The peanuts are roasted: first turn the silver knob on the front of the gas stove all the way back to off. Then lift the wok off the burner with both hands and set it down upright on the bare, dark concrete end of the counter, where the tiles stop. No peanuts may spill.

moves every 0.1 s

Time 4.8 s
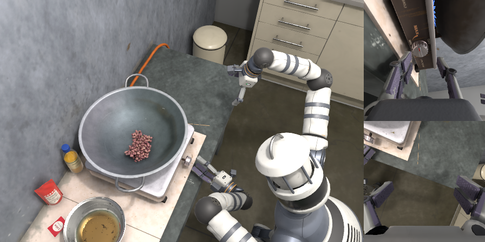C556 R552757464471594517504483598120e629735457 L519812409427499568513402512054e523764343

L485504504504500498500e489515489
L482505504504500498500e486515486
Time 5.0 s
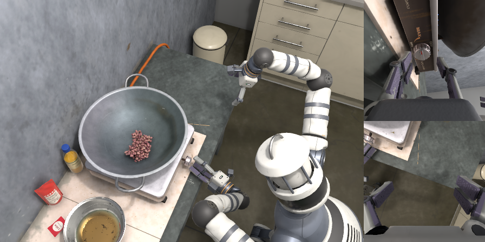C556 R552757464470594517504483598120e628736457 L516812410426498568512401509054e520766341

L482503505504500499500e488512487
L486503505502501499500e491508490
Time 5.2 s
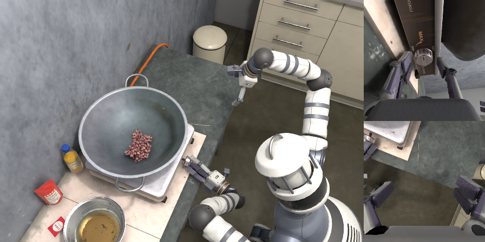C556 R552757464471594517504483598120e628736457 L512813411426497568511401507054e518769339

L491500504e495504493
L494500502e497501496
